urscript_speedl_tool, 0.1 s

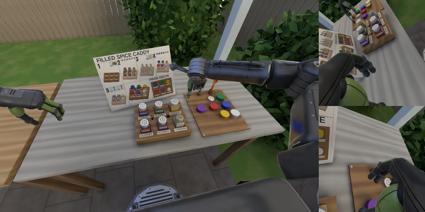R 168 448 473, -2 100 -3, 45 4 89, 58, tips 15 10 125, 24 83 126, 6 84 125, -10 40 66, -21 39 60. L -399 362 242, 0 100 -1, -94 0 -35, 61, tips 15 -9 125, 24 -85 126, 6 -85 125, -10 -40 66, -21 -39 60. Base. Head -11 50. Camera 573, 0 77 64, 100 0 0

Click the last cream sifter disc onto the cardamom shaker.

speedl(in_tool([-0.152, 0.171, 0.040, -0.07, 0.01, 0.27]), a=5) # right
rq_move(101) # right
set_thumb([0.000, 0.000, 0.000]) # right
set_index([0.000, 0.000, 0.000]) # right
set_middle([0.000, 0.000, 0.000]) # right
set_ring([0.000, 0.000, 0.000]) # right
set_little([0.000, 0.000, 0.000]) # right
speedl(in_tool([0.000, 0.000, 0.000, 0.00, 0.00, 0.00]), a=5) # left
rq_move(93) # left
set_thumb([0.000, 0.000, 0.000]) # left
set_index([0.000, 0.000, 0.000]) # left
set_middle([0.000, 0.000, 0.000]) # left
set_ring([0.000, 0.000, 0.000]) # left
set_little([0.000, 0.000, 0.000]) # left
set_base([0.000, 0.000, 0.00])
set_head([0.00, 0.00])
